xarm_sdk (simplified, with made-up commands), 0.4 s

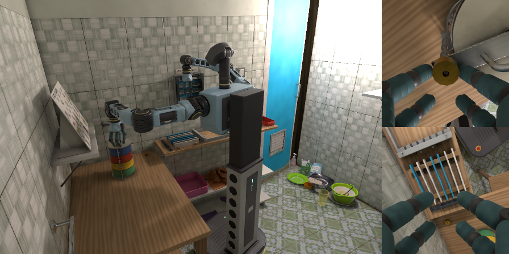R 404 -20 450, 0 0 -100, -80 60 1, 22, tips 19 -19 131, 19 19 131, -19 19 131, -19 -19 131. L 404 522 256, 0 0 -100, 59 -81 0, 24, tips 18 20 131, 19 -20 131, -19 -19 131, -19 19 131. Base. Camera -806 987 817, 71 -60 -37, -66 -75 -5
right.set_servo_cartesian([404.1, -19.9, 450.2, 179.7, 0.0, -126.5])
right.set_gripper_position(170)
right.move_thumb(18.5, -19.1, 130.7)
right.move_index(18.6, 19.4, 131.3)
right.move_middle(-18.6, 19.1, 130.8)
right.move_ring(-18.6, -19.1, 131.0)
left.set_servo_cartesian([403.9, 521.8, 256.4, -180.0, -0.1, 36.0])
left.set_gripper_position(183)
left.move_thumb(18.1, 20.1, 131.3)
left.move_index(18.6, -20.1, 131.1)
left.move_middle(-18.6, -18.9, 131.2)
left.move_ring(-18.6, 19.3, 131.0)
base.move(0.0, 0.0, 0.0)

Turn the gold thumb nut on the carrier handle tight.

right.set_servo_cartesian([404.0, -19.6, 450.2, 179.7, -0.1, -126.5])
right.move_thumb(18.5, -19.9, 130.8)
right.move_middle(-18.6, 18.5, 130.8)
right.move_ring(-18.6, -19.5, 131.0)
left.set_servo_cartesian([400.7, 532.1, 256.4, -180.1, 0.1, 1.8])
left.set_gripper_position(34)
left.move_thumb(18.2, -6.0, 118.6)
left.move_index(18.6, 18.1, 109.0)
left.move_middle(-18.6, 18.0, 109.5)
left.move_ring(-18.6, -17.1, 110.2)
